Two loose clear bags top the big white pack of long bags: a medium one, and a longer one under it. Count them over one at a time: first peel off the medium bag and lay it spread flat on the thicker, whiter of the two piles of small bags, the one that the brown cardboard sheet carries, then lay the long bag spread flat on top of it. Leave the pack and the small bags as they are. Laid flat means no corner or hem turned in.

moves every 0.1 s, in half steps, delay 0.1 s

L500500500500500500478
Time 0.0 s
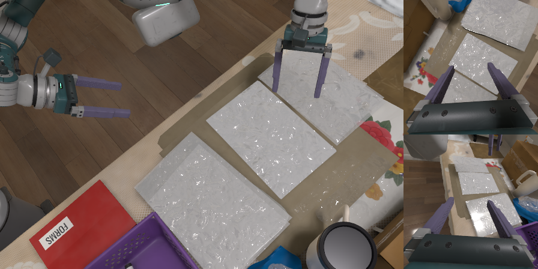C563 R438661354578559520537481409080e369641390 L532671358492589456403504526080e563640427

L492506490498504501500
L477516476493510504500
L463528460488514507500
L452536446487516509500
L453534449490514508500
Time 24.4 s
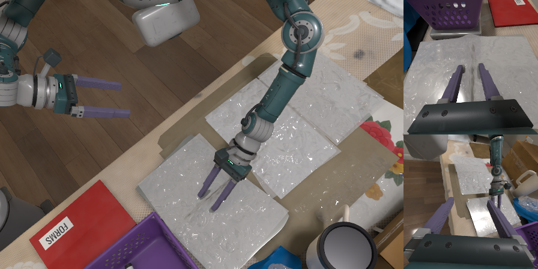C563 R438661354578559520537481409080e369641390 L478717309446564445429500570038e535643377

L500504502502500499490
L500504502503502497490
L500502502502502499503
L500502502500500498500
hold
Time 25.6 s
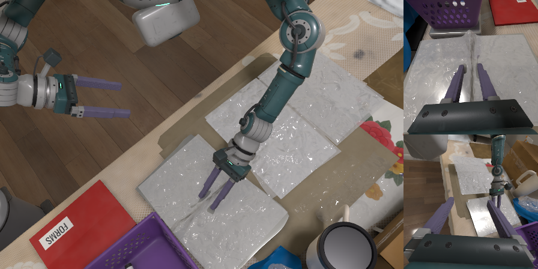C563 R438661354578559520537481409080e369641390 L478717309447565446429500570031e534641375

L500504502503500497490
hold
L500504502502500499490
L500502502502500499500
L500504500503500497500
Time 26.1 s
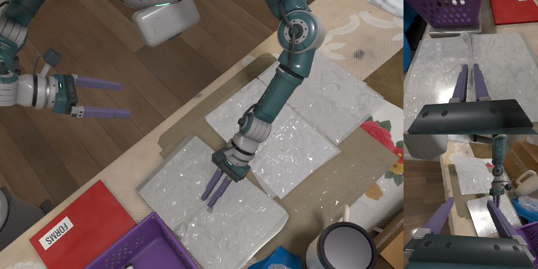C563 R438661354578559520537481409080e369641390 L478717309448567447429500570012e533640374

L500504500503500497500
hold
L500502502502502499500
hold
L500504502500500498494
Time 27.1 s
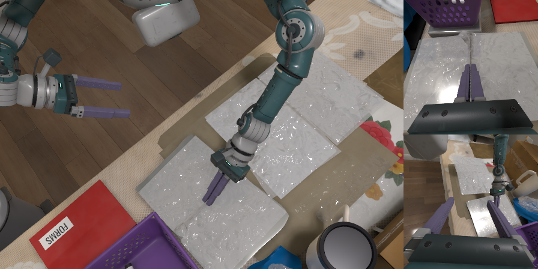C563 R438661354578559520537481409080e369641390 L478717309449568448429500570002e532638373

hold
hold
hold
hold
hold
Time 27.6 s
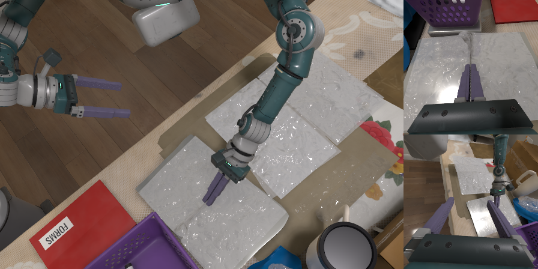C563 R438661354578559520537481409080e369641390 L478717309448568448429499570002e532639373

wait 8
L500502502500500498500
hold
hold
L500504502e508514508
Le511526515
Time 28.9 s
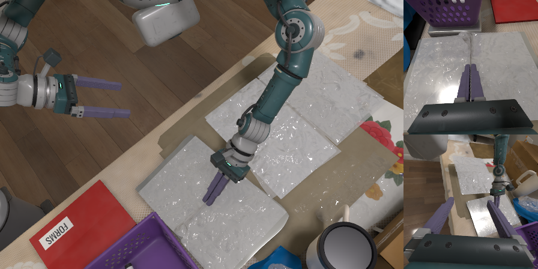C563 R438661354578559520537481409080e369641390 L478717309449569448429500570002e532638373

Le515534522
Le514536524
Le511534523
Le505532520
Le503532521
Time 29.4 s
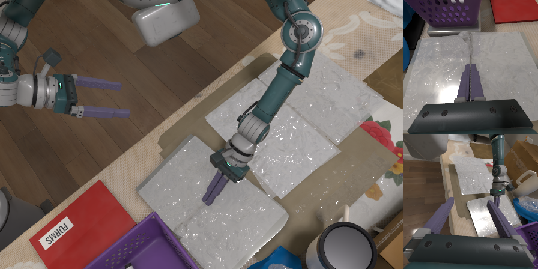C563 R438661354578559520537481409080e369641390 L477717309448569449429500571002e535645378

Le501532521
Le499532520
Le495532521
Le491534520
Le488534522
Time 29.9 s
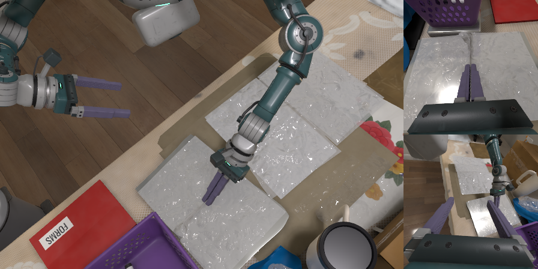C563 R438661354578559520537481409080e369641390 L477717309448569449429500571002e535655384

Le486532521
Le485530519
L502490500
L502474500e506504508
L500452498
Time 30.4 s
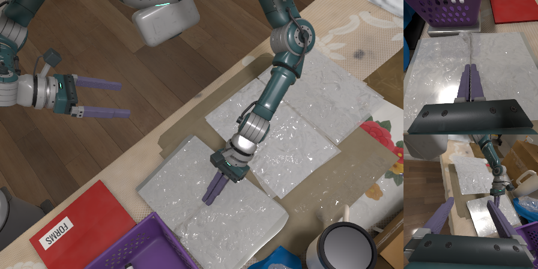C563 R438661354578559520537481409080e369641390 L478716309449569449429500570002e533660388

L499438498
L499422498
L500412500
L505406505500502500500
L509406513500504500500
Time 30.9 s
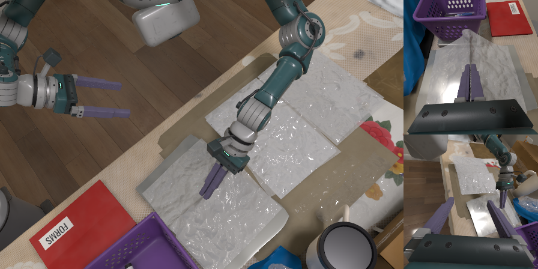C563 R438661354578559520537481409080e369641390 L478697309449569448429500570002e539654387

L524416529500504502500
L541436550500504502500
L555464566
L564484574500504500500
L565496576
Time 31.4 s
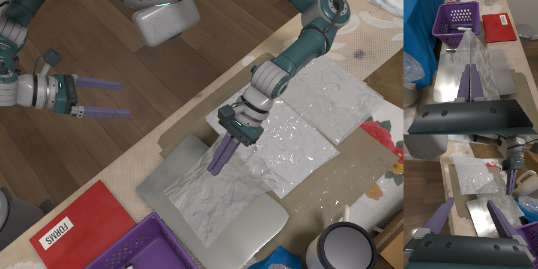C563 R438661354578559520537481409080e369641390 L488680320448568449430501572002e554644397

L567500577500506500500
L565502576501506502500
L565502576501506502500
L563502576
L564502572500504500500e504394550
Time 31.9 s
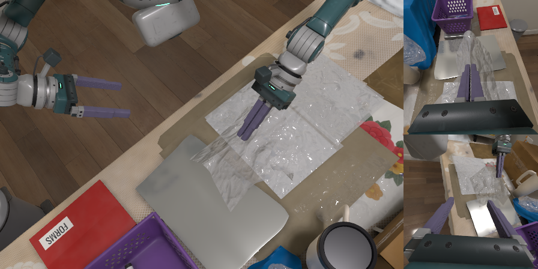C563 R438661354578559520537481409080e369641390 L505680340445568451434500575002e566619416

L564514566e499438553
L561534559
L549562550498502500500
L531582531
L516594517500504500500
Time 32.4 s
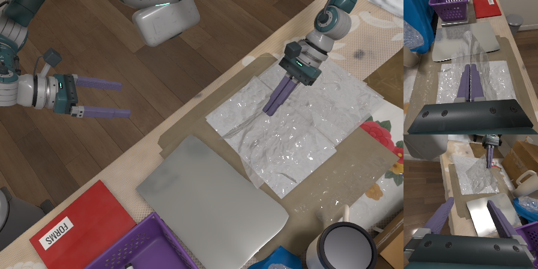C563 R438661354578559520537481409080e369641390 L518686355444567452435500576002e566612425

L506594508
L503588503
L503576503
L503560503
L501546502
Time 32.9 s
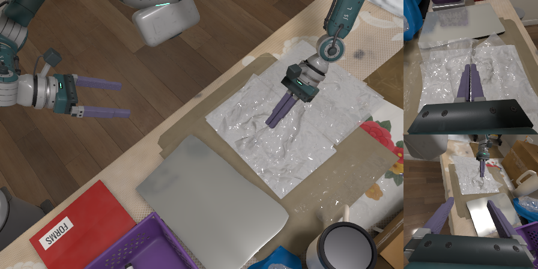C563 R438661354578559520537481409080e369641390 L520710356443567453436500577002e566626416

L500530500
L500514500
hold
hold
hold
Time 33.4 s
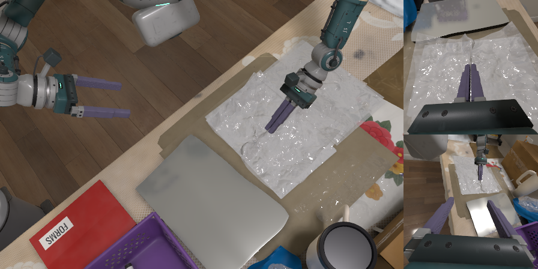C563 R438661354578559520537481409080e369641390 L520715357443567453436500577002e565629413

hold
hold
hold
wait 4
L500502500
L500506500
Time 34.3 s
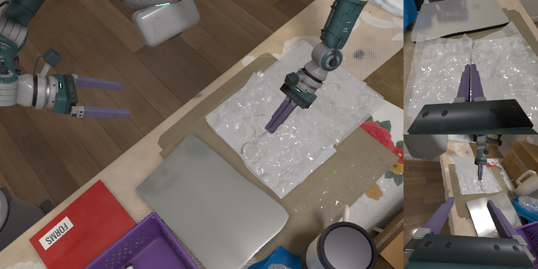C563 R438661354578559520537481409080e369641390 L520715357443567453436500577002e565628413

L500508500
L500508500
L500508500
L500506500
L500506502
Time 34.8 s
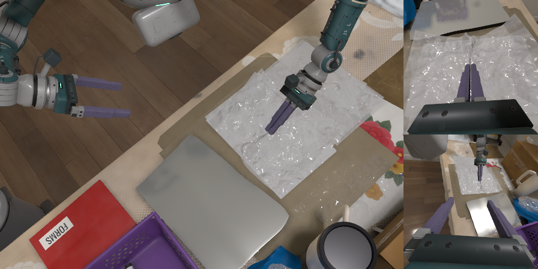C563 R438661354578559520537481409080e369641390 L520717357443567453436500577002e565630412

L500506502
L500506500
hold
L500504500
L500506500
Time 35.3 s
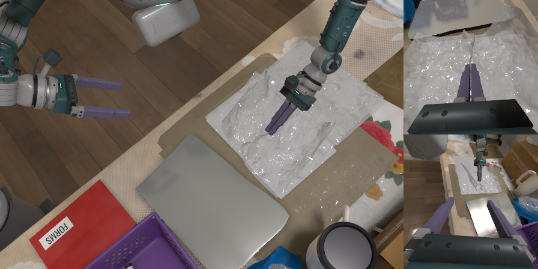C563 R438661354578559520537481409080e369641390 L520718357443567453436500577002e565630412

L500506500
L500500500
hold
hold
hold
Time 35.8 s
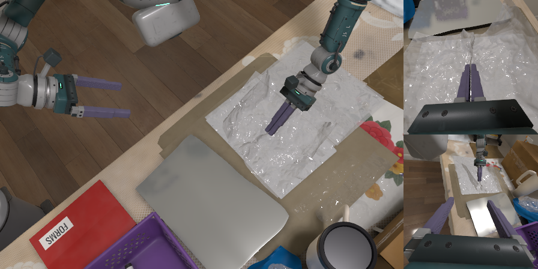C563 R438661354578559520537481409080e369641390 L520719357443567453436500577002e565631412

hold
hold
hold
L500502500500500500510
hold
L500502500498500501521
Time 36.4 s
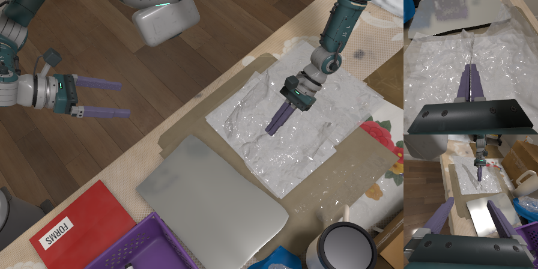C563 R438661354578559520537481409080e369641390 L520719357443567452436500577002e565631412

hold
L500502502498500501527
hold
L500502502500500502520
L500502500500500502500
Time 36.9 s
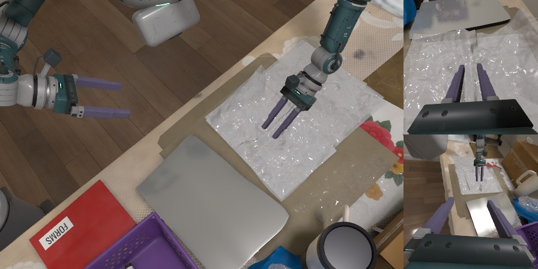C563 R438661354578559520537481409080e369641390 L520719357442565451436501577037e564631412

L498502500498500501514
L498502501498500501500
L500502502500500502514
L500502502500500502500
hold
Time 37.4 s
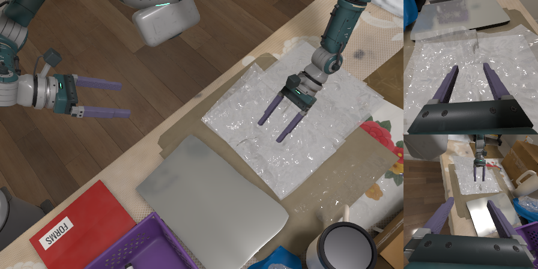C563 R438661354578559520537481409080e369641390 L521719356441563450436501577066e564632412

L500502502500500502500
hold
hold
hold
hold
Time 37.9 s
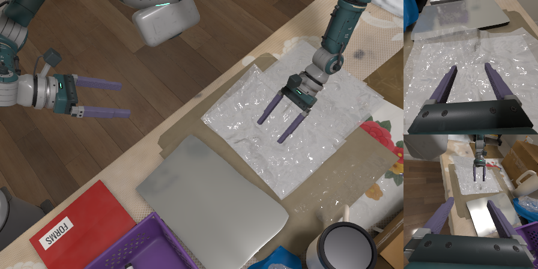C563 R438661354578559520537481409080e369641390 L520719357440562450436500577066e564632412

hold
hold
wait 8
L498478501
L500452502
L503426503
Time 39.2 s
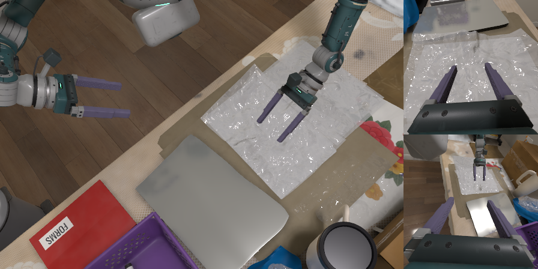C563 R438661354578559520537481409080e369641390 L520714357440563450436500577067e565629414

L509410506
L517398515
L525398523e498436572
L530406528
L530418526
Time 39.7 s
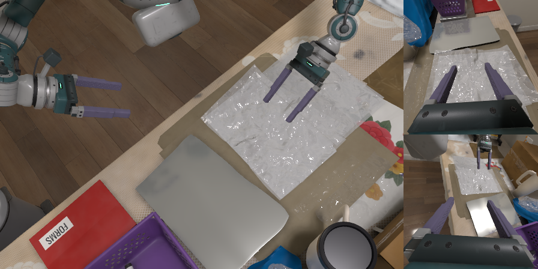C563 R438661354578559520537481409080e369641390 L526689361441563449435501576067e566613431

L525436523
L518452517e489478536
L510474509e494494523
L503490503
hold
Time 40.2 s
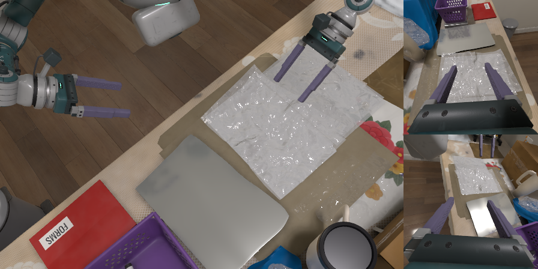C563 R438661354578559520537481409080e369641390 L530679365440563450436500577067e564607438

hold
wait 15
L502522509500500498465
L506544518
L506564524502500499500
L508574527
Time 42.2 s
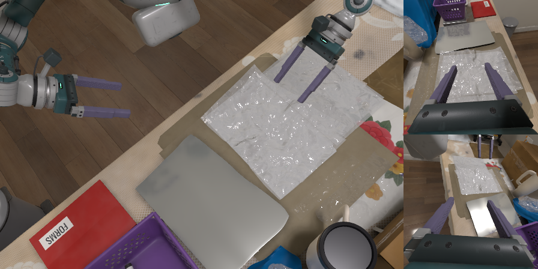C563 R438661354578559520537481409080e369641390 L530685367441563450436501577067e564610438

L508582527503502497500
L509586523
L506584516503500497500
L502580509503500497500
L501566504503500497500
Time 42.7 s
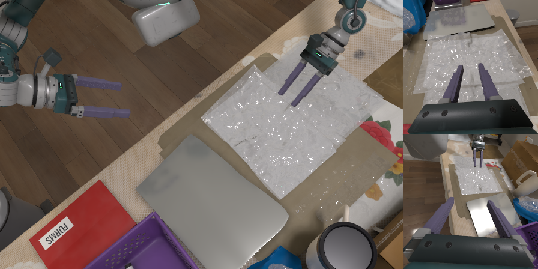C563 R438661354578559520537481409080e369641390 L532704372441564451437500577032e566619433

L501550502503500497500e503520455
L501530502
hold
L500502500500500498500
hold
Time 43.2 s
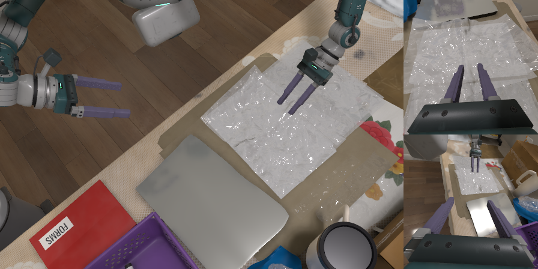C563 R438661354578559520537481409080e369641390 L532715373442566453437500577032e567624424

hold
hold
hold
hold
hold
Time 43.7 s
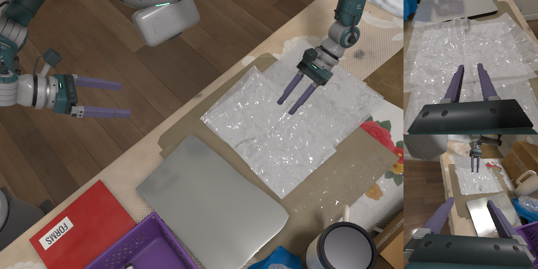C563 R438661354578559520537481409080e369641390 L532715373442567453437500577032e567624424

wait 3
L500502500
L500506500
L500508500500498500500
L502508500
L501508502
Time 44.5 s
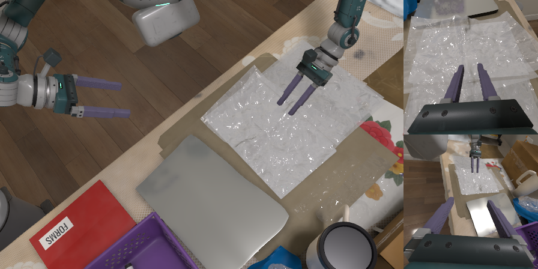C563 R438661354578559520537481409080e369641390 L532716373443567452436500577032e567625423

L500508500
L500508500
L500506500
L500506502
L500506500
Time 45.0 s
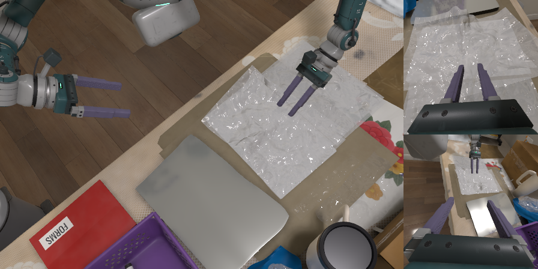C563 R438661354578559520537481409080e369641390 L532718373443567452436500577032e566626421

L500506500
L500504500
L500506502
L500506500
L500500500
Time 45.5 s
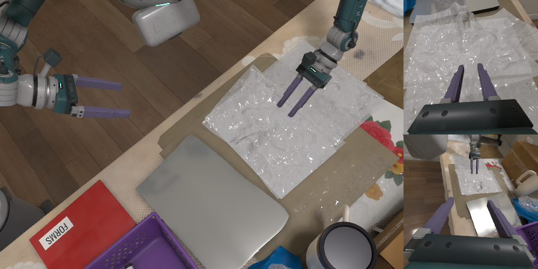C563 R438661354578559520537481409080e369641390 L532719373443566452436500577032e566626419

hold
hold
hold
hold
hold
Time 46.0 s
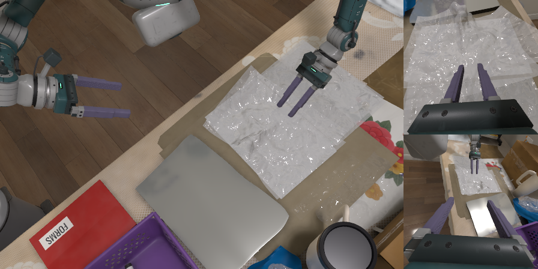C563 R438661354578559520537481409080e369641390 L532719373443567452436500577032e566626420

hold
L500502500502500499507
L500502500500500500500
L500502500500500502513
L500502502500500502500
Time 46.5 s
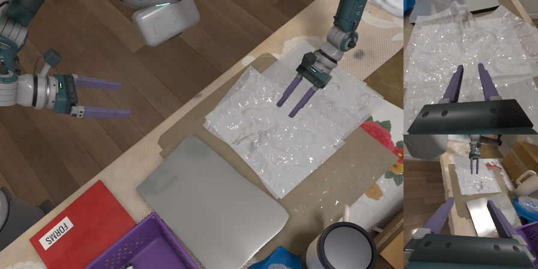C563 R438661354578559520537481409080e369641390 L532719373442566452436500577044e566626419

L500502502500500502508
L500502502498500501500
L500502500498500501507
hold
L500502500500500502507
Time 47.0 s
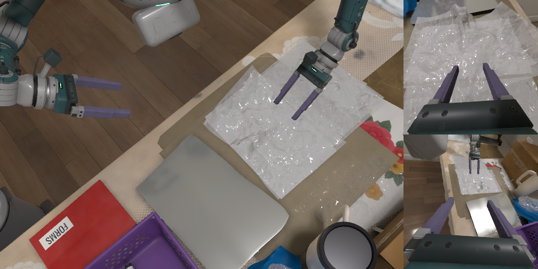C563 R438661354578559520537481409080e369641390 L533719373441565451436500577058e566627418

hold
L500502500498500501507
hold
L498502501500500502507
hold
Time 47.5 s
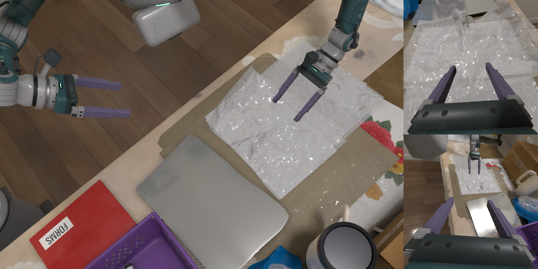C563 R438661354578559520537481409080e369641390 L533719373440563450436500577078e566627417

hold
L500502500500500500500
hold
hold
L500502502500500500500
hold
